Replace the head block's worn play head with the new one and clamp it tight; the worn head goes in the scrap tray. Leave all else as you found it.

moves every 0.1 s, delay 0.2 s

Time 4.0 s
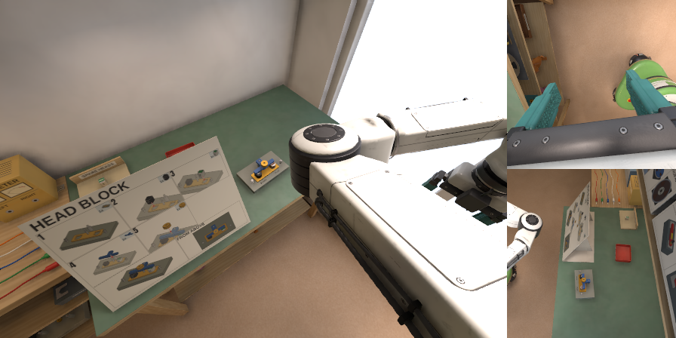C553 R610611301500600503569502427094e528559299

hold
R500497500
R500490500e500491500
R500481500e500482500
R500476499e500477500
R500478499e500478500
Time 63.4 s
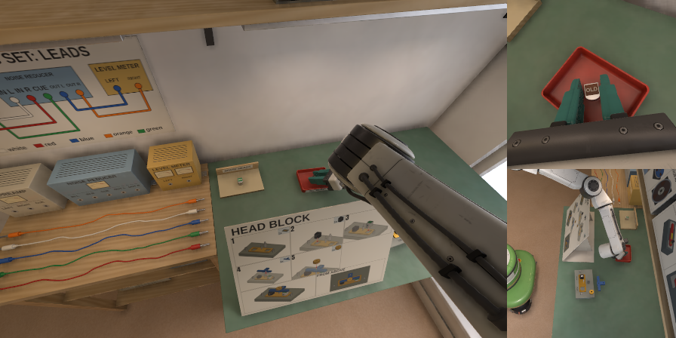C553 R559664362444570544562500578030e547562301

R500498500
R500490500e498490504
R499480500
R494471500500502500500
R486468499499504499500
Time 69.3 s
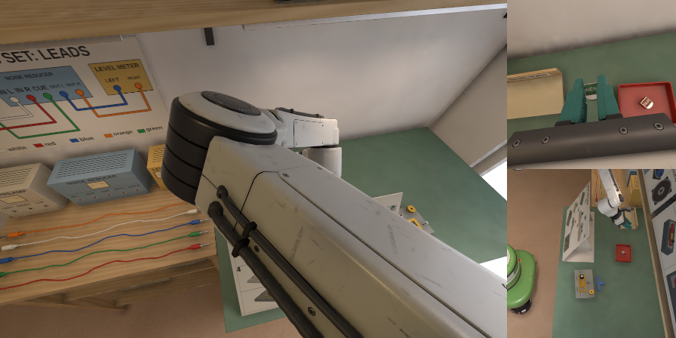C553 R536633363484572568597500523019e493537284

R554485503
R554484503
R554484504500499500500
R553485504
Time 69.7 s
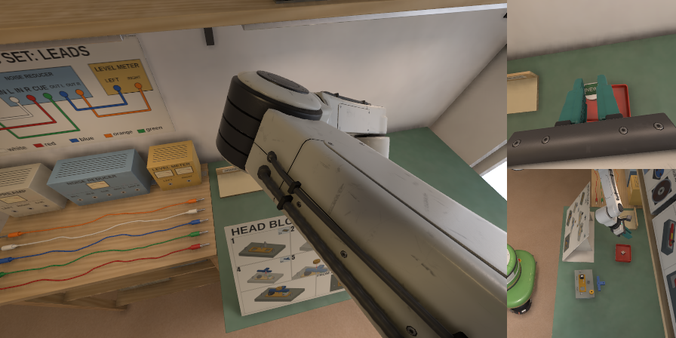C553 R559627364484572567597500524019e505537294

R554485504
R554485502
R554487499500499500500
R552493492
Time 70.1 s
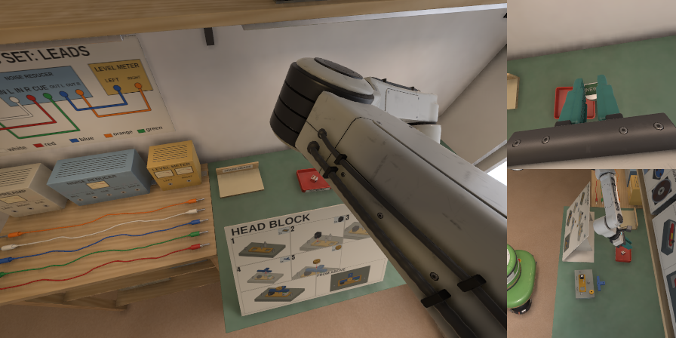C553 R579621365483572567597500525019e521538302

R550501482e544506509
R545510473501499500500
R537518466
R531523461
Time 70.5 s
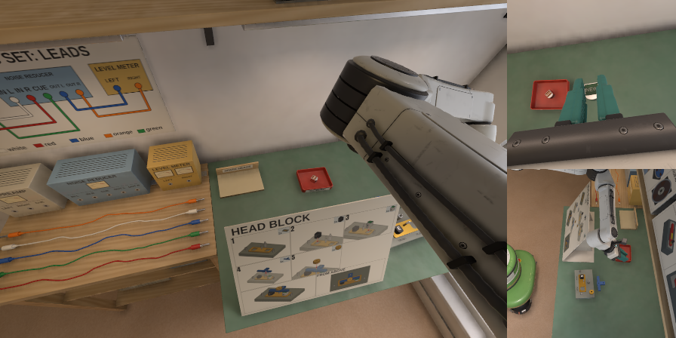C553 R604619360482572567597500526019e539539306

R528525458
R527526458
R526526458500499501500e532522494
R525525459e532520493
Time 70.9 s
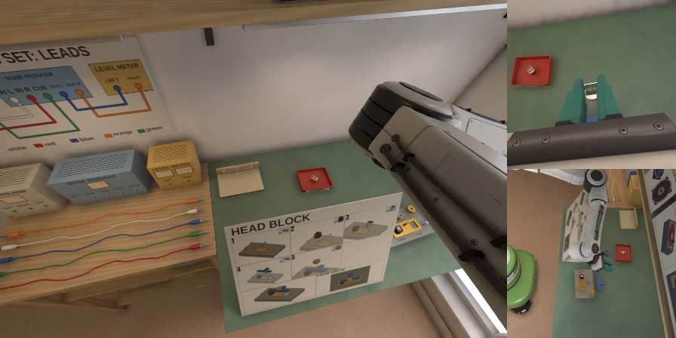C553 R617629344482572567596500527019e552548306

R525525459e532523490
R524524462e530522489
R522523466e528520488
R517523473499499500500
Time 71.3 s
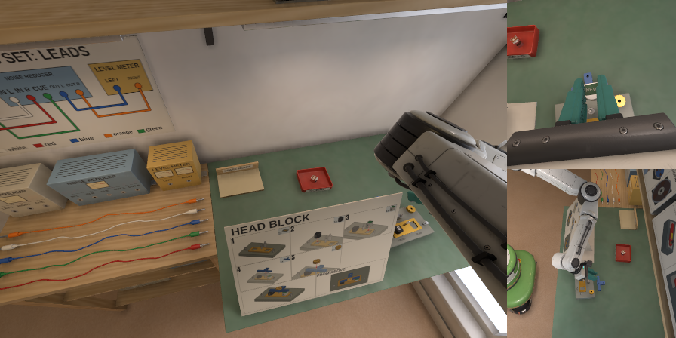C553 R628640326480572567596500528019e565557303

R511524481
R507524489500500499500
R503522494
R501517498
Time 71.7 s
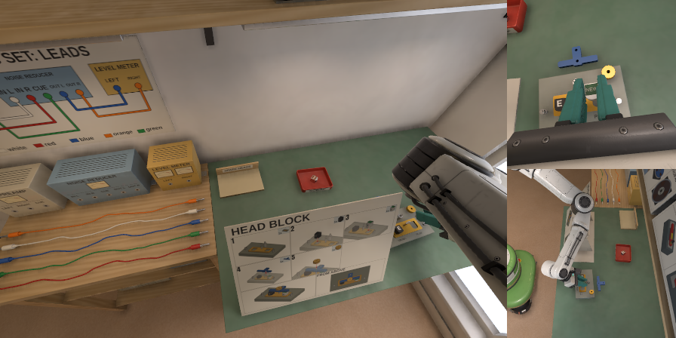C553 R634650316480572566596501529019e576566298

R500512500
R500507500
hold
hold
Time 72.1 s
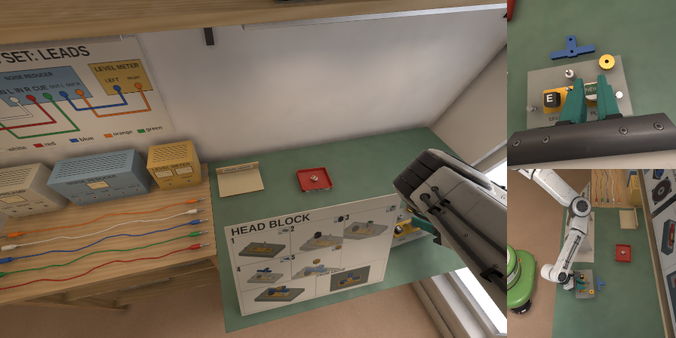C553 R634656315480572567596500528019e577570295

hold
R500500500
R501502499
R501503499
R501504500
R500504500
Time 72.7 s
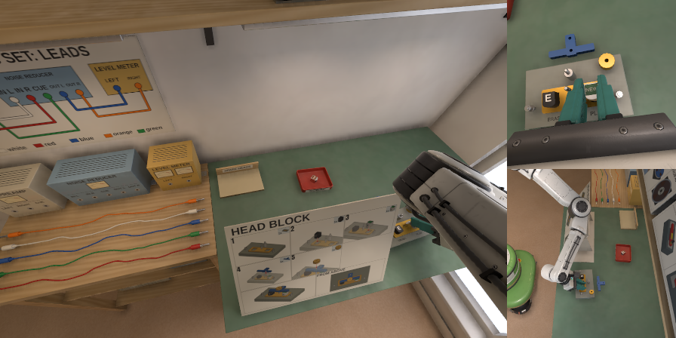C553 R635658315480572567596500528019e578571294

R500504499
R500504499
R500504500
R500503500
